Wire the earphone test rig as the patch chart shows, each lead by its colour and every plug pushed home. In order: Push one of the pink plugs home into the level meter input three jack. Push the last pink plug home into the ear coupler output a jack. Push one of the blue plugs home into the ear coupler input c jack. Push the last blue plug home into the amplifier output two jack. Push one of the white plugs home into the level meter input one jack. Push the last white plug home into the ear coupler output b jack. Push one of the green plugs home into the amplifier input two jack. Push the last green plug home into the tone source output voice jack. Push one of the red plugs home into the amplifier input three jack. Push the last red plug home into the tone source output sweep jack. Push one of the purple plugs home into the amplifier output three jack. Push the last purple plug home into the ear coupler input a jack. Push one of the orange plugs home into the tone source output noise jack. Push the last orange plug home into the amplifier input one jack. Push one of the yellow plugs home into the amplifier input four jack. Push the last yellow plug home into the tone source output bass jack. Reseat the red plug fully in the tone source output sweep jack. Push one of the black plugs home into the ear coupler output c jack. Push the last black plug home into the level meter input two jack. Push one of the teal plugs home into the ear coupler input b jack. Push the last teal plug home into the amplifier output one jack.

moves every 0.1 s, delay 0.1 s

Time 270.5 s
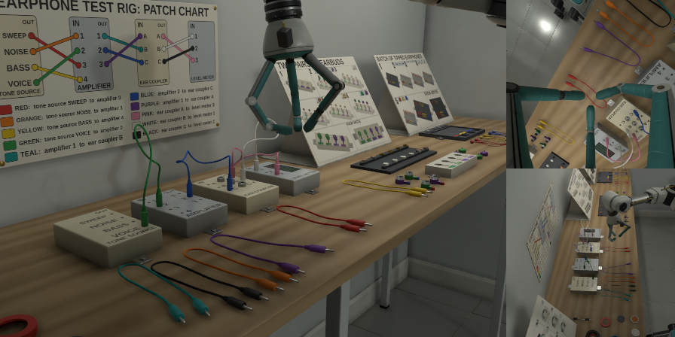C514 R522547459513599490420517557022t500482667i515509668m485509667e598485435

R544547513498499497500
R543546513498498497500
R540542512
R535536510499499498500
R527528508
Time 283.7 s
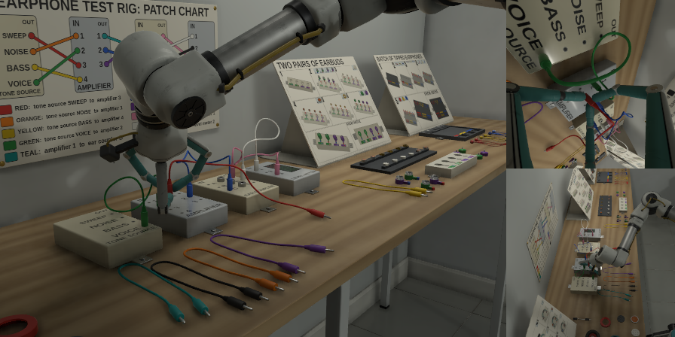C514 R463568461497581559495441580011t500484666i509505665m491504666e550477432

hold
hold
hold
hold
hold
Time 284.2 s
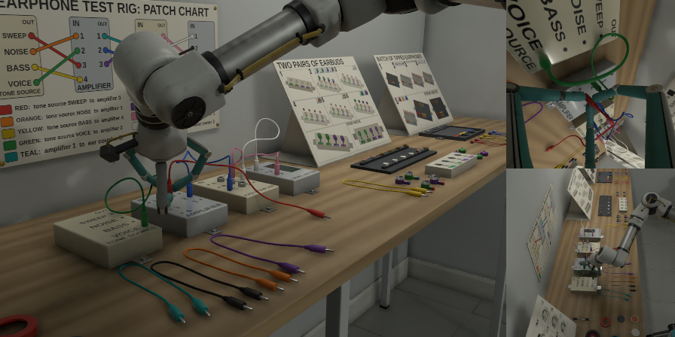C514 R463568461497581559495441581011t500484666i509505665m491504666e550477431

hold
hold
hold
hold
hold
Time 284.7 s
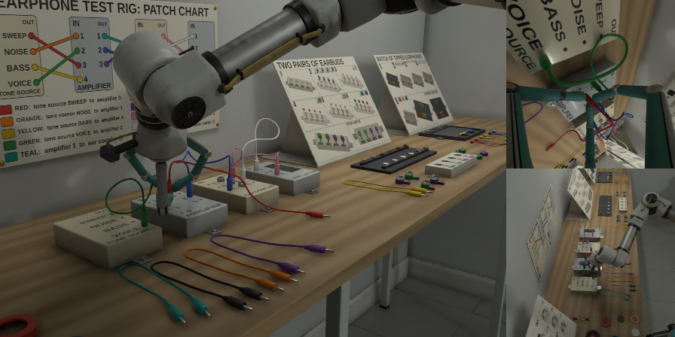C514 R463568461497581559495441581011t500484666i509505665m491504666e550477431

hold
hold
hold
hold
hold
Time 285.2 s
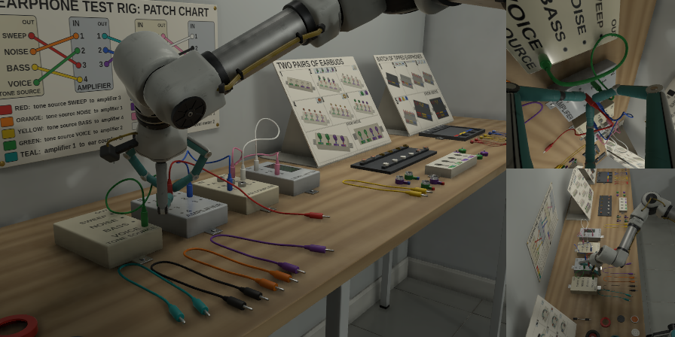C514 R463568461497581559495441581011t500484666i509505665m491504666e550477431

hold
hold
hold
hold
hold
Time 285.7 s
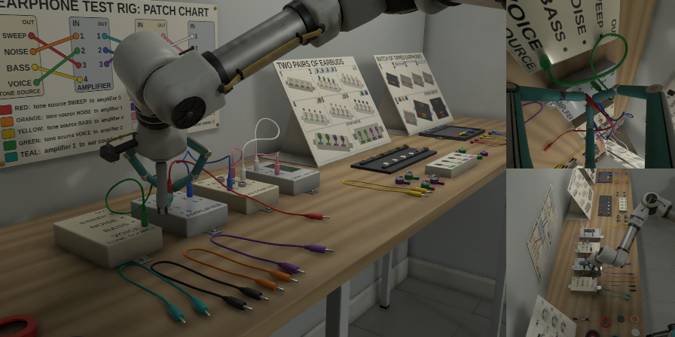C514 R463568461497581559495441581011t500484666i509505665m491504666e550477431

hold
hold
hold
hold
hold
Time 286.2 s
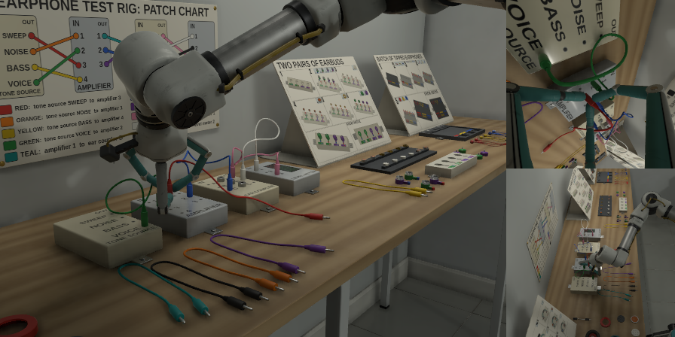C514 R463568461497581559495441581011t500484666i509505665m491504666e550477431

hold
hold
hold
hold
hold
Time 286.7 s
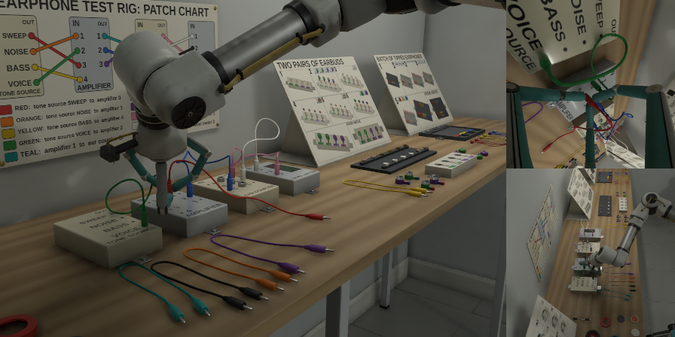C514 R463568461497581559495441581011t500484666i509505665m491504666e550477431

hold
hold
hold
hold
hold
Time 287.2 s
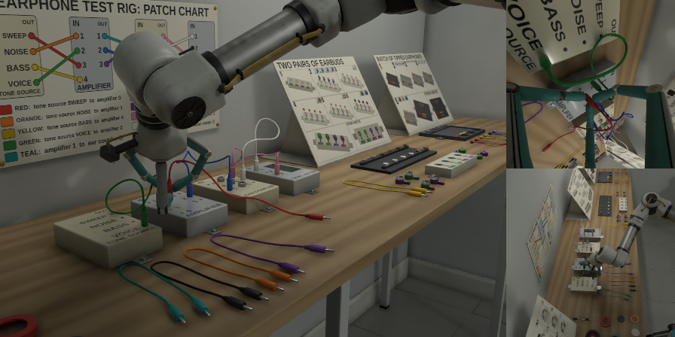C514 R463568461497581559495441581011t500484666i509505665m491504666e550477431

hold
hold
hold
R500500501
R500501503500499499500
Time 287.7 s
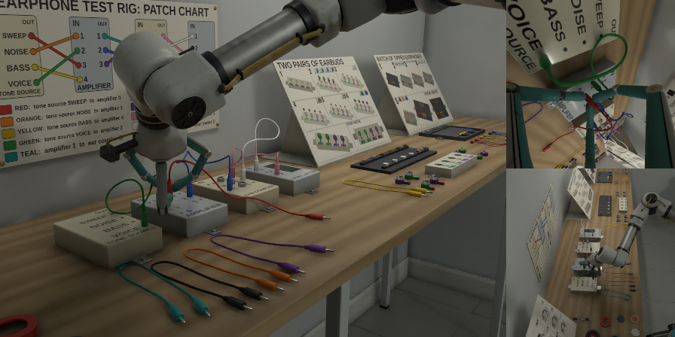C514 R463568461497581559495441581011t500484666i509505665m491504666e550477431

R500503505501499498500
R500505505501499498500
R500506502
R501507499e500512502
R501507496e500513502
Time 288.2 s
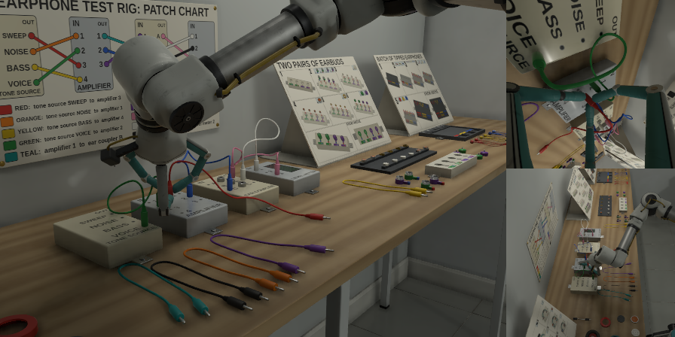C514 R462569463497580560493440580010t500484666i508505665m491504666e550477431

R502507494e501516503
R501506494500500499500
R501506494
R501507494
R501508496
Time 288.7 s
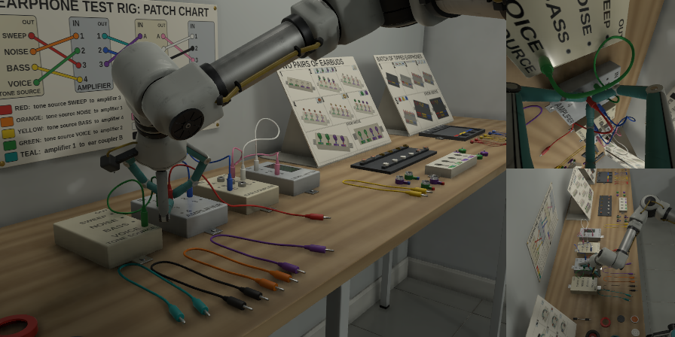C514 R463571462498580560493440580009t500486665i508505665m492504665e550481432

R501508497
R501507498
R501505499
hold
hold
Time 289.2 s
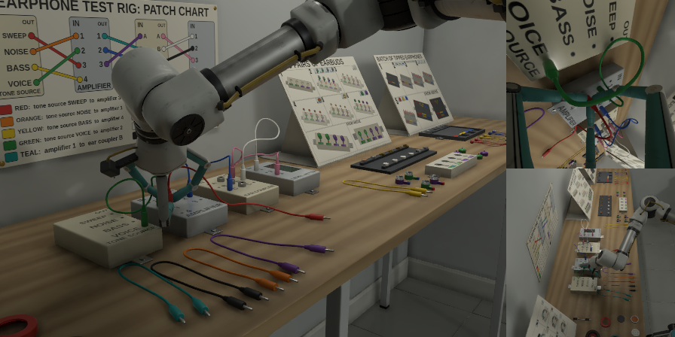C514 R463573461498580560493440580007t500487664i508505665m493504664e550482432

hold
R501502499
hold
R499501499
hold
R498500498
R497500498
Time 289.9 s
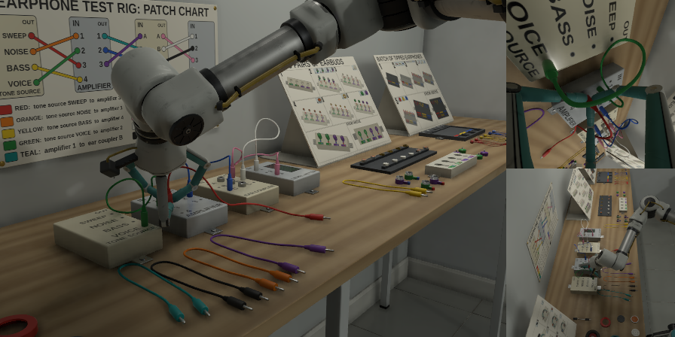C514 R463573461498580560493440580007t500487664i508505665m493504665e549483432

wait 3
R499501498
R500501498
R501502499
R502503499
R502504499
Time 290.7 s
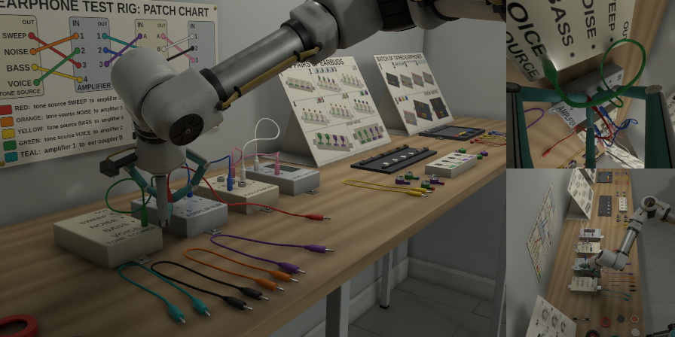C514 R463573461498580560493440580007t500487664i507504665m493504665e549483432

hold
R501504499
hold
hold
R500499499
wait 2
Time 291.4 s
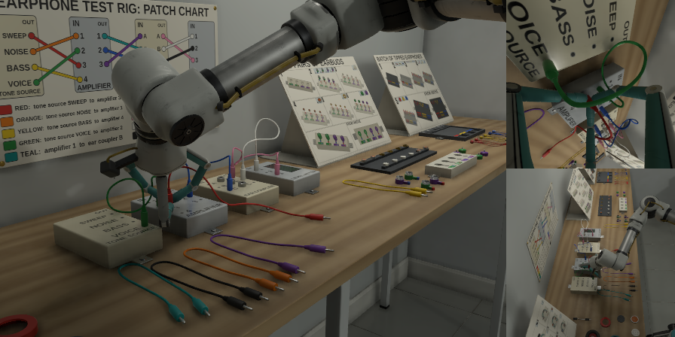C514 R463573461498580559493441580007t500487664i507504665m493504665e550483432

hold
R500499499
hold
hold
hold
Rt500508496i489494494m512494494
R500499499
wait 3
Rt500507497i489494495m511494495
R501502499t500503499i495497498m505498498
R501504498t500498502i504502501m496503501
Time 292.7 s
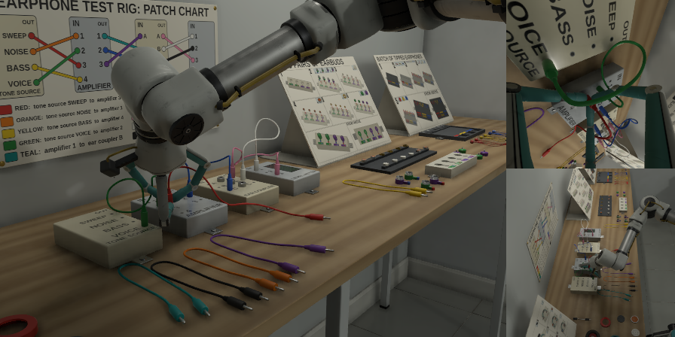C514 R463572461498580560493440580007t500486665i508504666m492503665e550483432

Rt500495503i509505502m491506502
Rt500494503i509505502m491506502
Rt500493504i508505502
Rt500492504m498501500
R500502500t500491504i506505502
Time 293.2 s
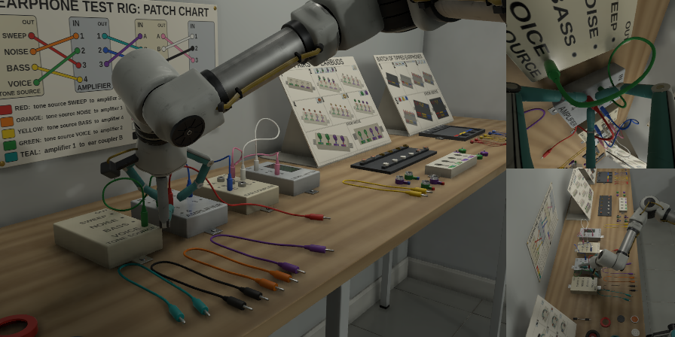C514 R463573461498580560493440580021t500486665i515507666m483510668e550483432

Rt500490505m501499500
R500501500t500490505i505506503
Rt500489506
R500500500t500489506i504506504
R500500499500500500500t500489506i503506504
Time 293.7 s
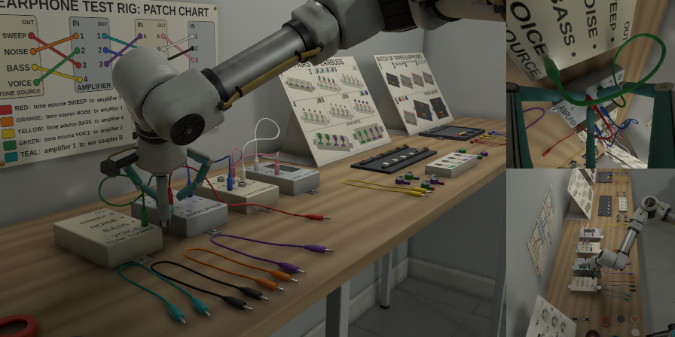C514 R463573461497580559493441580024t500484666i518508666m484509667e550483432

R501498499496500500500t500489505i502506503
R501497498491501500500t500489505i501506503
R502494497485501500500t500490504i500506502
R502493496482501500500i499505501
R502492496483501501500t500495502i498504501
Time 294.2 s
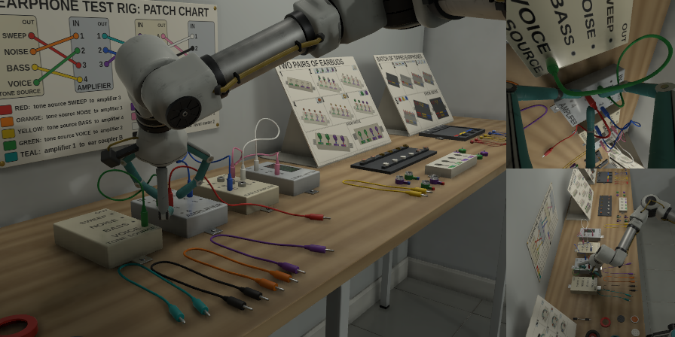C514 R463571459498587549492451587032t500474671i520511669m484509667e553482433

R501492497486501501500t500499500i497503500
Rt500505498i497501500
Rt500507497i497500499
R500498498498500500500t500507497i498499499
hold
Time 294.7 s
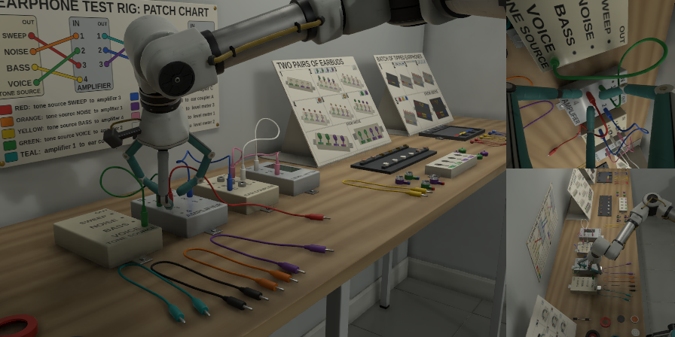C514 R463570458497593537493462592027t500479668i516513669m484509667e555481433

Ri499498499
hold
R500498499t500503500i497497499m502499500
Rt500505500i496496499m504498500
Rt500505500i496496500m504498500
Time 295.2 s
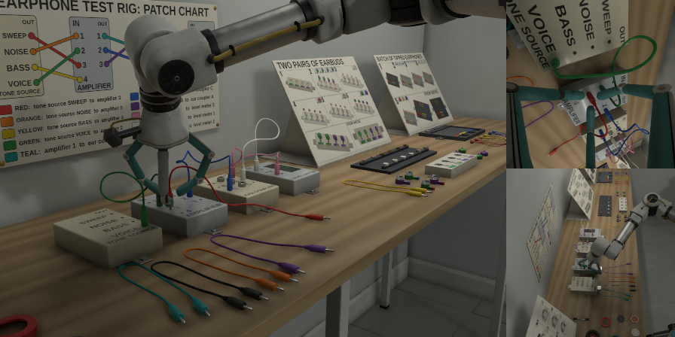C514 R463570458497593537493463593022t500483667i515510668m485509667e555481433

Rt500505500i496497500m504498500
Rt500505500i496498500m504497500
Rt500505500i496498500m504497500
Rt500502499i497499499m502499499
Rt500507496i491495495m509495495
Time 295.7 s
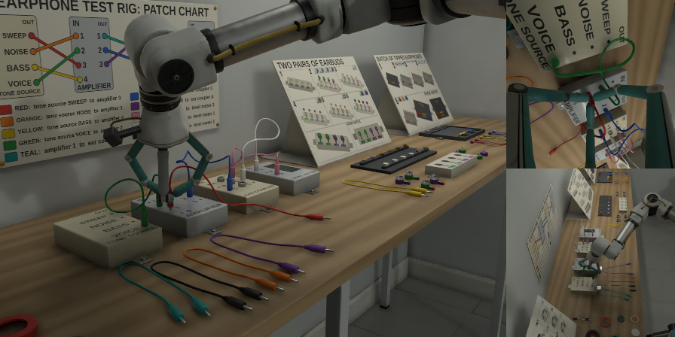C514 R463570458497593537493463593008t500491668i510505668m490505668e555481433

Rt500511493i485492491m514492491
hold
Ri487493493m512493493
Rt500507496i488494494m511494494
Ri489494494
Rt500506496m510495494
Rt500506497i490495495m510495495
R500500498m509495495
R501501498
R501504498i491495495
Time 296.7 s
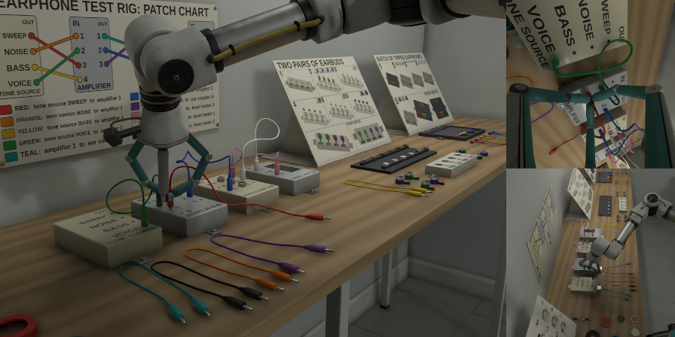C514 R463570458497593537493463593005t500493666i509504667m491505667e555481433

R501507498t500505497
R501510498m509495496e498504500
R500513498e498505500
R501514498t500505498i490495495m510495496e498505500
R501514499t500506497i489494494m511494494
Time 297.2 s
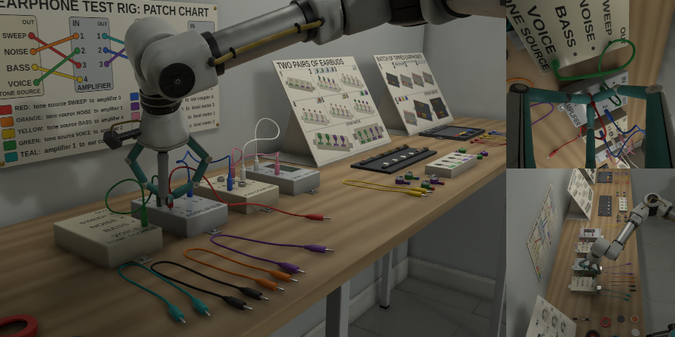C514 R463571458497593537494463592005t500495664i509506666m491506666e554481433

Rt500506497i488492494m512493494
Ri487492494
Rt500506498i486491493m514492493
Rt500506497m514491492
hold
